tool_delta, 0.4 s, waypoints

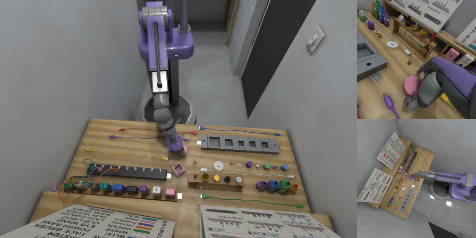R 5 862 375, 25 97 7, 26 0 -97, 43, tips 15 5 121, 15 90 121, 6 36 87, -8 31 78, -18 32 70. Base. Camera 891, -2 83 55, 100 2 0

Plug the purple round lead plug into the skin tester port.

R493499525500500500501t500500499i500499498m500499499r500500500l500500500 B500500500
